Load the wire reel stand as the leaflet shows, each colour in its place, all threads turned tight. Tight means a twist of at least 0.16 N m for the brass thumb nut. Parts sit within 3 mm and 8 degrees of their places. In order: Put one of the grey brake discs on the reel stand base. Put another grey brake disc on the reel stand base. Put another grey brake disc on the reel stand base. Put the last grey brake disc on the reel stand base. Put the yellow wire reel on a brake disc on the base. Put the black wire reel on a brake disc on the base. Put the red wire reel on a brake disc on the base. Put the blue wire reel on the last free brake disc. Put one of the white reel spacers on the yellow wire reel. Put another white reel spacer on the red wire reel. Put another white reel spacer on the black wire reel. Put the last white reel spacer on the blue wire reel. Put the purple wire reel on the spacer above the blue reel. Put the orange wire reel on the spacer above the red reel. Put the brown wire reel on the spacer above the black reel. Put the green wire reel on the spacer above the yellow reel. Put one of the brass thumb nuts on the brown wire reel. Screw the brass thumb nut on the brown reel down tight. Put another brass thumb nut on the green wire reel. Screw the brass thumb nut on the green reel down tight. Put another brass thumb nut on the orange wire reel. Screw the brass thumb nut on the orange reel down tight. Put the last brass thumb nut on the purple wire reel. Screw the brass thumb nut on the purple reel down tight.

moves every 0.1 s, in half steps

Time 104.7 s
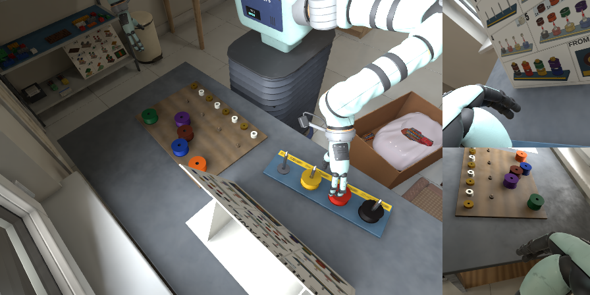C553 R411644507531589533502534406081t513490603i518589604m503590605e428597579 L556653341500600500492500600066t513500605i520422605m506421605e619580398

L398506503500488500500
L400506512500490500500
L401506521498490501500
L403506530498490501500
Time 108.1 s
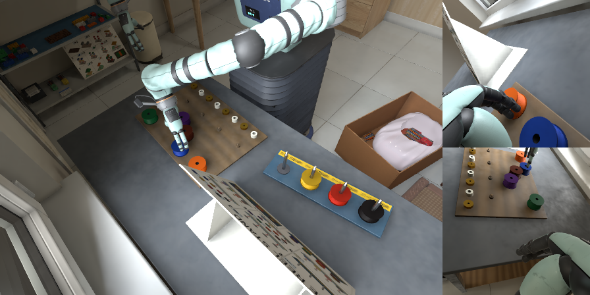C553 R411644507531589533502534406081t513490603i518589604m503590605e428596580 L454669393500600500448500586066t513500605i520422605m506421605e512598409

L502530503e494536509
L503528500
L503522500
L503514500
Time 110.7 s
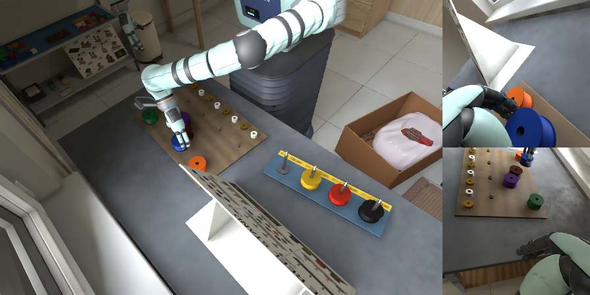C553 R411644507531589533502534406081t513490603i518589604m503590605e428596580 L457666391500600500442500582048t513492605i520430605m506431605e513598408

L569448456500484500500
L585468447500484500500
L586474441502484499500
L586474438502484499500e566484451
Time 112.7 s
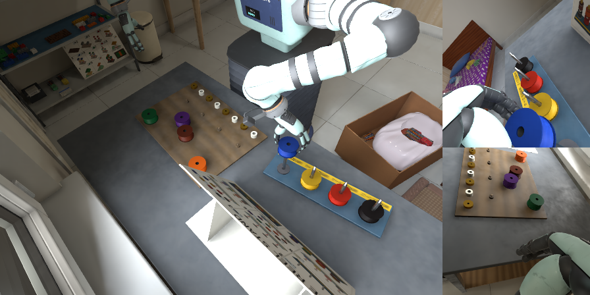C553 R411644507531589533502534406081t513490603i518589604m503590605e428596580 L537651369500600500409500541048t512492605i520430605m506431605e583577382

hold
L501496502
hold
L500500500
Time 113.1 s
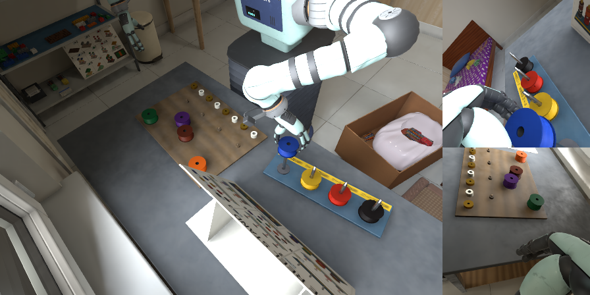C553 R411644507531589533502534406081t513490603i518589604m503590605e428596580 L537650369500600500409500541048t512492605i520430605m506431605e583577382

L500504500
L500510500
L503516500
L503516500
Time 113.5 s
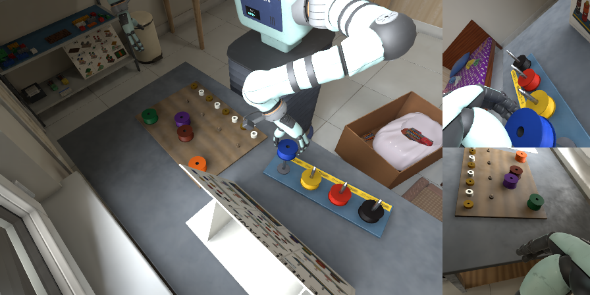C553 R411644507531589533502534406081t513490603i518589604m503590605e428596580 L537654369500600500409500541048t512492605i520430605m506431605e582579382

L501514502
L501508502
Lt502485498
hold
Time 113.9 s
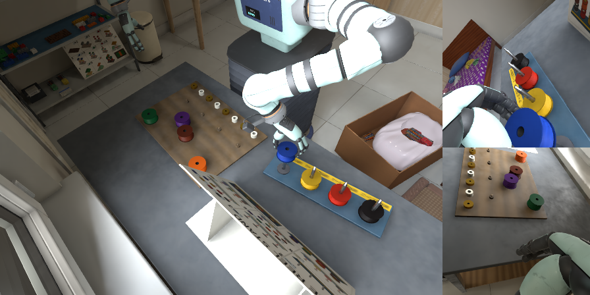C553 R411644507531589533502534406081t513490603i518589604m503590605e428596580 L537656369500600500409500541048t513492605i520430605m506431605e582580381

hold
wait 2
L501496502
L500496503
hold
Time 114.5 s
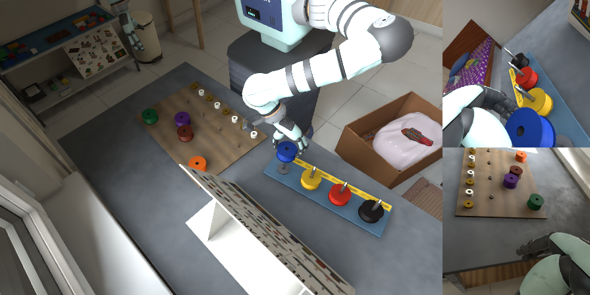C553 R411644507531589533502534406081t513490603i518589604m503590605e428596580 L537656369500600500409500541048t513491605i520430605m506431605e581580381

hold
L501512502
L501528502
L500544500e491534492
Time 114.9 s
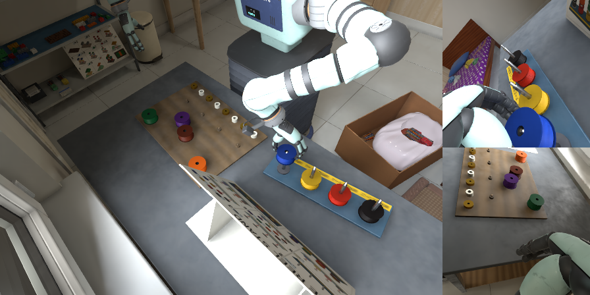C553 R411644507531589533502534406081t513490603i518589604m503590605e428596580 L537661369501600500409501541048t513491604i520430605m506430605e580582381

L500556500
L501554502
L501544502
L501526502
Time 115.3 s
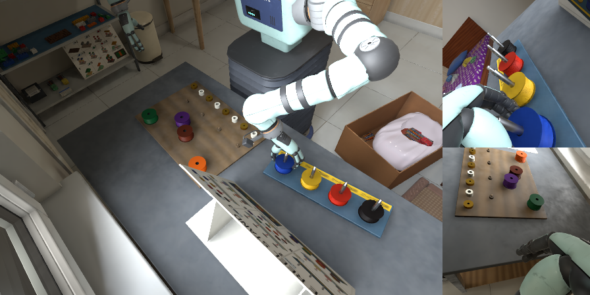C553 R411644507531589533502534406081t513490603i518589604m503590605e428596580 L537672369501600500409501541048t513491604i520430605m505430605e578590379

L501512502t500489499i499506500m500506499
L501504502t500496500i500502500m500502500
Lt500501500i500499500m500499500
L501498502t500501500i500499500m500499500
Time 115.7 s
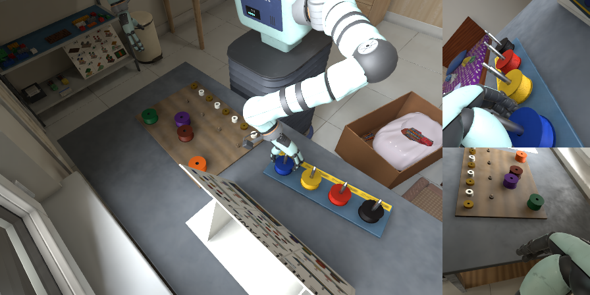C553 R411644507531589533502534406081t513490603i518589604m503590605e428596580 L537674369500600500409500541051t513492605i520428605m505429606e577591379

Lt500502500i500498500m500498500
Lt500502500i500498500m500498500
Lt500505500i500495500m500495500
Li500496500m500496500
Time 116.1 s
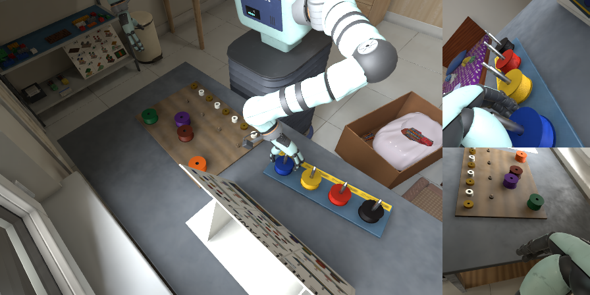C553 R411644507531589533502534406081t513490603i518589604m503590605e428596580 L537674369500600500409500541058t513496605i520424605m506425606e577591379

Li500498500
hold
Li500501500
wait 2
L503474500500496500500
L502450503500492500500
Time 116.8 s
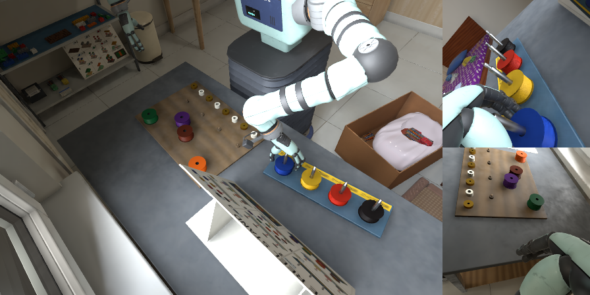C553 R411644507531589533502534406081t513490603i518589604m503590605e428596580 L537672369500600500408500540061t513498605i520424605m506424606e578590379

L496436518500490500500
L489434538500490500500
L480460564500490500500
L472492586500488500500t500497500i500503500m500503500
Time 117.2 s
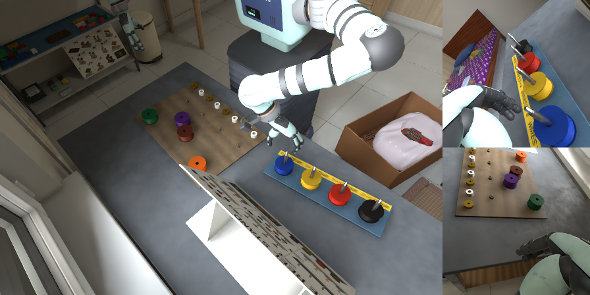C553 R411644507531589533502534406081t513490603i518589604m503590605e428596580 L534660378500600499406500533061t513498605i520424605m506424606e577584380

L463506595500488500500t500492500i500508500m500508500
L458510594503488500500t500488500i500512500m500512500
L455510591503488500500t499489500i500511500m500511500
L452508590502488499500t500497500i500501500m500502499
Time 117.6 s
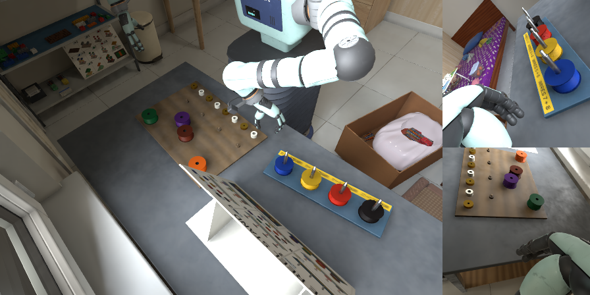C553 R411644507531589533502534406081t513490603i518589604m503590605e428596580 L525662398500600499403500525040t513488605i520435605m505434606e564590379

L447508589502488499500t500493499i499503500m500503499
L444508586503488500500t500498500i500502500m500502500
L441508581501488502500m500502500
L437508579501488502500t500494499i500505499m500505499
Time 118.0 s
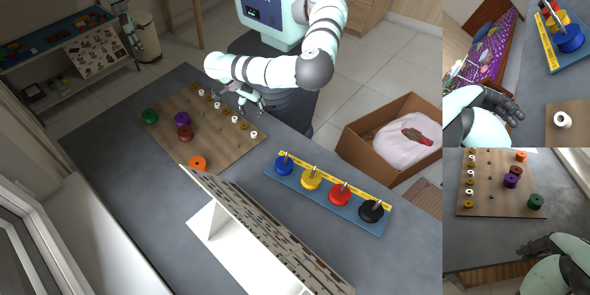C553 R411644507531589533502534406081t513490603i518589604m503590605e428596580 L513664417501600499401501516034t513484604i520438605m505437605e545599384

L433508577501488502500t500498500i500502500m500501500e420544537
L430508574501488502500t500501500i500499500e423542544
L428510571501488502500t500503500e425534550
L427510566502490503500t500502500e429528555
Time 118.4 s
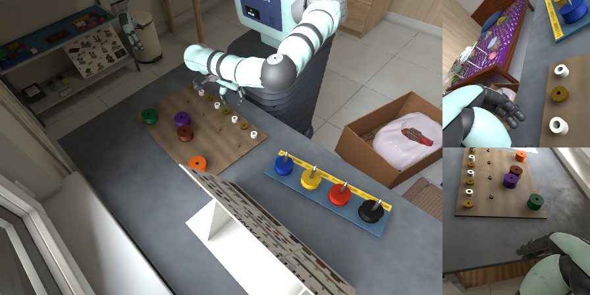C553 R411644507531589533502534406081t513490603i518589604m503590605e428596580 L497666433501600499400501507032t513483604i520438605m505438605e527607394

L437514556502490503500
L449516543501488502500
L469520525500490503500
L487520512500494503500
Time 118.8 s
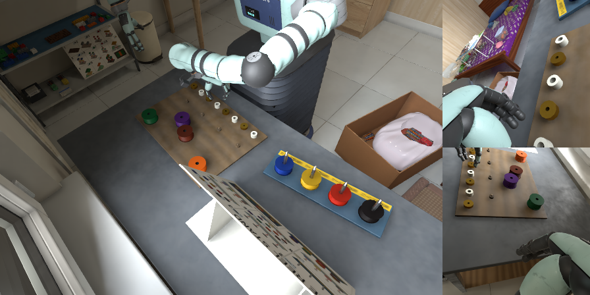C553 R411644507531589533502534406081t513490603i518589604m503590605e428596580 L485670442501600500400501499033t513483604i520438605m505438605e518611403

L496512505
hold
hold
hold
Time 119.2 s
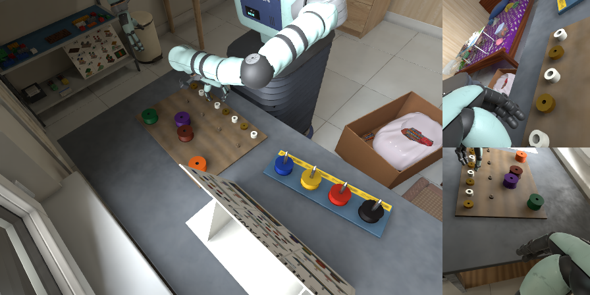C553 R411644507531589533502534406081t513490603i518589604m503590605e428596580 L485672443500600500400500498033t513483604i520438605m505438605e517613404

L501512502
L501524502
L503526500
L503520500
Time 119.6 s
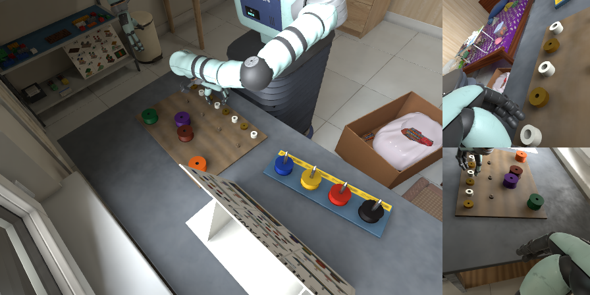C553 R411644507531589533502534406081t513490603i518589604m503590605e428596580 L484677443500600500400500498033t513483604i520438605m505438605e517616405

L503512500
L503506500
L503502500
hold
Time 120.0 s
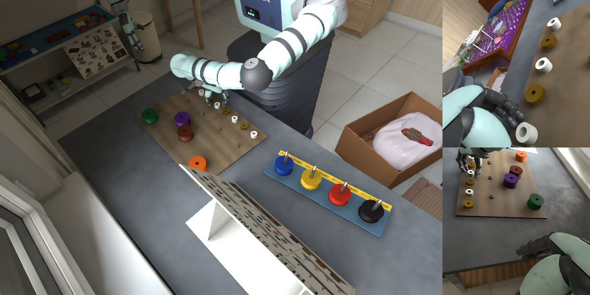C553 R411644507531589533502534406081t513490603i518589604m503590605e428596580 L484679443500600500400500498033t513483604i520438605m505438605e517617405

Lt500498500i500503500m500503500
Lt500492500i500508500m500508500
L503498500t500498500i500502500m500501500
Lt500494499i499502499m500502499
Lt500498500i500504500m500504500
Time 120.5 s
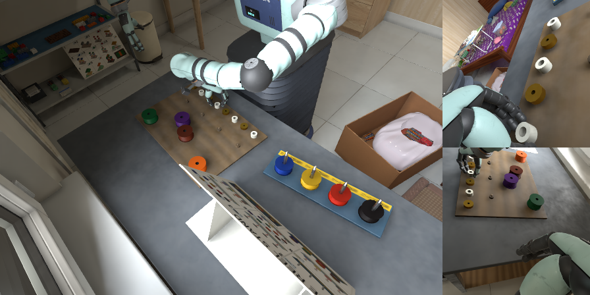C553 R411644507531589533502534406081t513490603i518589604m503590605e428596580 L484679443500600500400500498023t513478604i520442605m505442605e517617405

Lt500497500i500504500m500505500
Lt500498501
Lt500497500i500504500m500503500
Lt500498500i500502500m500501500
Lt500493498i499504499m500503499
Lt501488496i499505498m500505497
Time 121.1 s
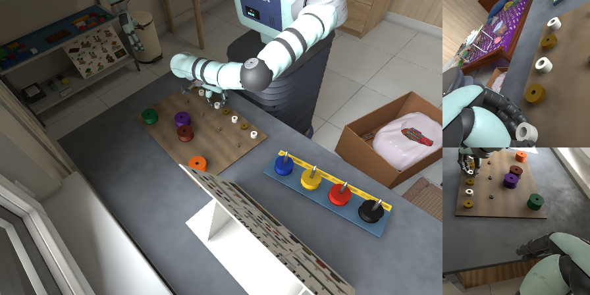C553 R411644507531589533502534406081t513490603i518589604m503590605e428596580 L484679443500600500400500498017t513476604i520446606m506447605e517617405

Li499506498
Lt501488497i499508498m499507498
Lt501491498i499507498m499505499
Lt501493498i499506498m500504499
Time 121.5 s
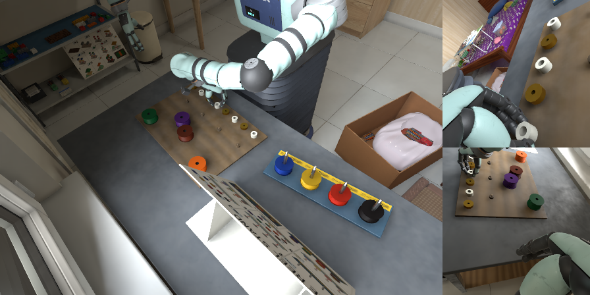C553 R411644507531589533502534406081t513490603i518589604m503590605e428596580 L484679443500600500400500498014t513475604i520447605m505449605e517617405

Lt501492498i499505499m500503499
hold
L503494498
L502478489500498500500
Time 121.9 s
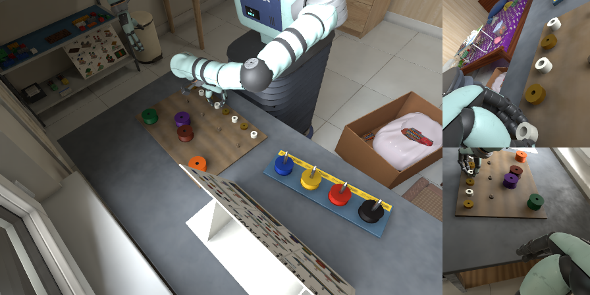C553 R411644507531589533502534406081t513490603i518589604m503590605e428596580 L485679443500600500400500498015t513475604i520447606m505449605e517617405

L499462476
L496462448500498500500
L496470418500496500500
L500474406
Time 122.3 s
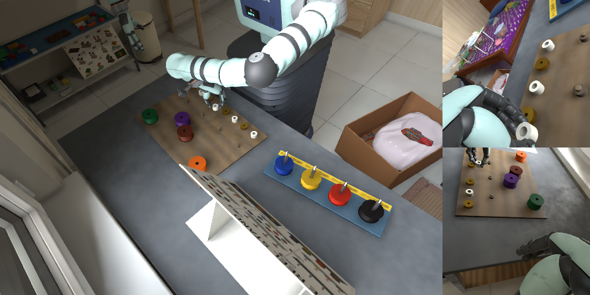C553 R411644507531589533502534406081t513490603i518589604m503590605e428596580 L483672432500600500400500496015t513475604i520447606m505449605e520609400

L504476402500498500500e529470471
L512478402500496500500t500489497i499506498
L520478406t500488496i499507497m500504498
L527478405498498501500t500489497i499507498m500504499
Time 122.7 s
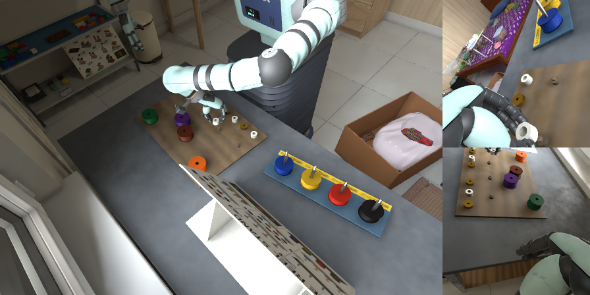C553 R411644507531589533502534406081t513490603i518589604m503590605e428596580 L485667410500600501400500493014t513475604i520447605m505449605e528602393

L534480408t501488497
L542480412497498500500t501490497
L548480414499496498500t501492497i499506498m500503498
L555478419500496500500t501490497i499507498m500504498
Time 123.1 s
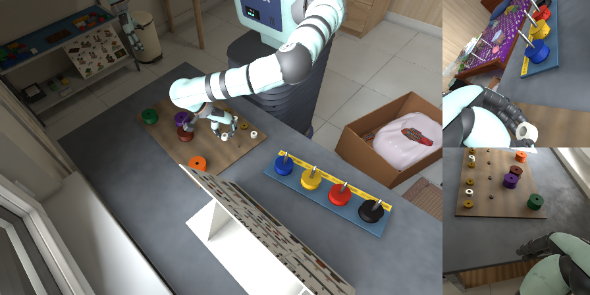C553 R411644507531589533502534406081t513490603i518589604m503590605e428596580 L493663390500600500400500491014t512475604i520447605m505449605e537595387

L561478425t501491498i499506498
L568480430497498500500t501492498m500503499
L573480434499496498500t501491498
L580478440t501489497e565486484
